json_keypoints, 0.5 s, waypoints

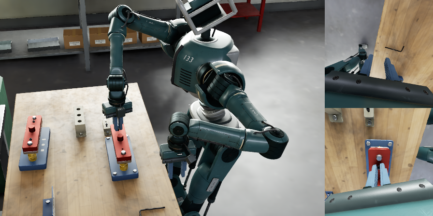R 409 52 120, 0 -1 -100, -99 -15 0, 8. L 296 429 168, -1 -1 -100, 99 -11 0, 32. Base. Camera 703 1416 1154, -28 -78 -56, -95 32 2
{"right": {"points": [408.8, 52.4, 240.4, 422.5, 53.7, 120.3, 394.5, 49.4, 120.4]}, "left": {"points": [297.0, 429.6, 287.8, 322.1, 426.0, 167.7, 270.7, 431.4, 167.9]}, "base": [0.0, 0.0, 0.000]}

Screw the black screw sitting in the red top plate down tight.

{"right": {"points": [408.8, 52.9, 240.0, 430.0, 55.5, 120.0, 387.1, 48.8, 120.1]}, "left": {"points": [298.2, 428.7, 287.8, 322.7, 426.3, 167.5, 271.3, 431.3, 168.0]}, "base": [-0.4, -0.2, 0.000]}
